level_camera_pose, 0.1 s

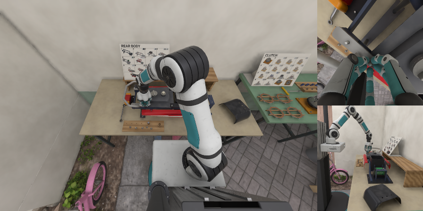R -109 709 479, -5 100 -4, 98 5 -18, 18, tips 0 -17 146, 16 -5 146, 10 14 146, -11 14 146, -15 -5 146. Base. Head 0 57. Camera 906, 0 84 54, 100 0 0
R473677370495600496598505482018t500500500i500500500m500500500r500500500l500500500 B500500500 E500500

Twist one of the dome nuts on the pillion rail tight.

R473677370495600497596506529020i501500500l499500500
